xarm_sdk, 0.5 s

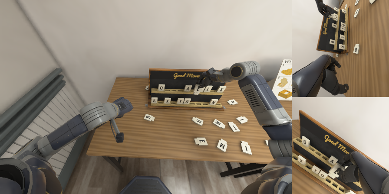R 602 -301 1004, 6 14 -99, 99 8 7, 4, tips 18 50 120, 22 69 126, 4 70 126, -10 40 66, -21 39 60. L 428 136 964, 37 31 -87, -67 74 -2, 38, tips 15 -10 124, 15 -83 126, 7 -43 74, -10 -40 66, -21 -39 60. Base. Camera 114 3 1418, 69 3 -72, 4 -100 0
right.set_servo_cartesian([602.2, -301.4, 1004.2, 176.0, -7.8, 95.2])
right.set_gripper_position(37)
right.move_thumb(17.7, 50.2, 120.2)
right.move_index(21.6, 69.2, 125.6)
right.move_middle(4.0, 69.6, 125.8)
right.move_ring(-9.8, 40.1, 66.2)
right.move_little(-21.4, 39.3, 59.8)
left.set_servo_cartesian([427.6, 136.4, 963.9, -178.6, 29.1, -137.1])
left.set_gripper_position(338)
left.move_thumb(15.1, -10.2, 124.4)
left.move_index(14.8, -83.3, 125.7)
left.move_middle(6.6, -43.4, 73.8)
left.move_ring(-9.6, -40.4, 66.1)
left.move_little(-21.3, -39.3, 59.7)
base.move(0.0, 0.0, 0.0)

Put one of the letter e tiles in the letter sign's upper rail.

right.set_servo_cartesian([632.3, -431.0, 1022.3, 159.1, -0.5, 92.9])
right.set_gripper_position(0)
right.move_thumb(18.0, 65.2, 111.6)
right.move_index(21.2, 58.9, 122.9)
right.move_middle(4.4, 62.3, 123.7)
right.move_little(-21.3, 39.5, 59.3)
left.set_servo_cartesian([402.0, 198.3, 971.5, -178.2, 6.8, -112.6])
left.set_gripper_position(340)
left.move_thumb(14.4, -9.9, 124.4)
left.move_index(14.8, -83.5, 125.7)
left.move_middle(6.6, -43.4, 73.9)
left.move_ring(-9.6, -40.6, 66.2)
left.move_little(-20.7, -39.2, 59.0)
base.move(0.1, 0.1, 0.0)
